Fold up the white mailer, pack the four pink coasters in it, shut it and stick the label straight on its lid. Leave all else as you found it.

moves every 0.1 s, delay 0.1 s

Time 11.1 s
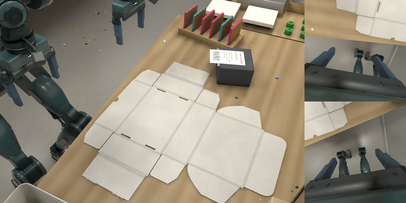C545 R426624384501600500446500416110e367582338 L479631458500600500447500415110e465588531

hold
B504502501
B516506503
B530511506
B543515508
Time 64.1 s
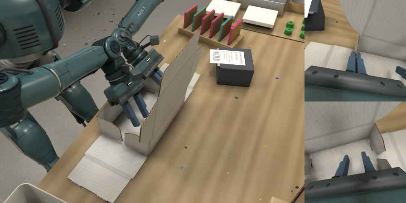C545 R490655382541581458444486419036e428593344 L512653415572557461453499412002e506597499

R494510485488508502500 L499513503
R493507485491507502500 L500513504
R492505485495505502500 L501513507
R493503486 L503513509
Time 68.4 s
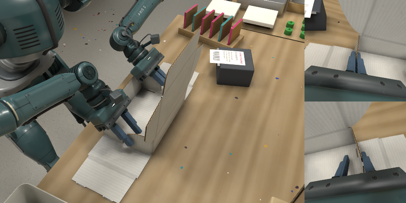C545 R487656370558576471455500411036e408599328 L513653416572557461454499411002e506598501

R502500503
R494495494501500502500
R486486486503499504500
R483471488507498511500
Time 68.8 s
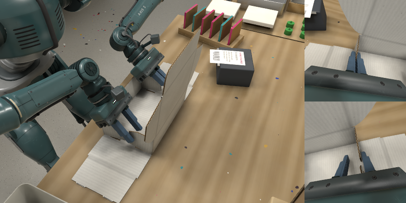C545 R486654371556578472455500410036e410599329 L513653416572557461454499411002e506598500

R482462492511498517500
R479474481513496520500
R475493463514494520500
R472506450514493520500
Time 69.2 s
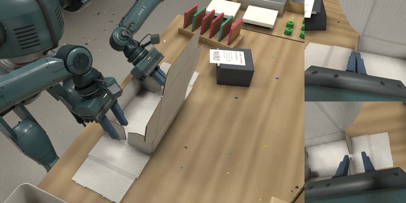C545 R476642363536593488459504409036e399591324 L513653416572557461454499411002e506598500

R472512448513492520500
R476518453512492518500e484508496
R481525461510494514500e493508498
R489535477505497508500
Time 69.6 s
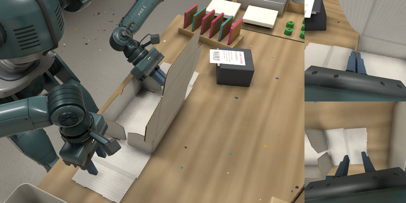C545 R465648341510599509467512406036e387595321 L513653416572557461454499411002e506598501

R496542492501499504500
R500536499
R501524500
R501512499
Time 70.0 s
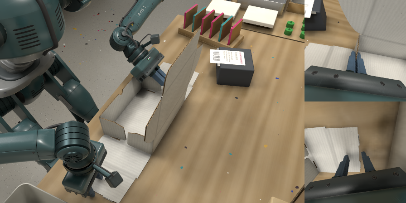C545 R463663337503599512468512406036e387600320 L513653416572557461454499411002e506598501

hold
hold
R502505501501499500500
R502504504
R504504507502499499500
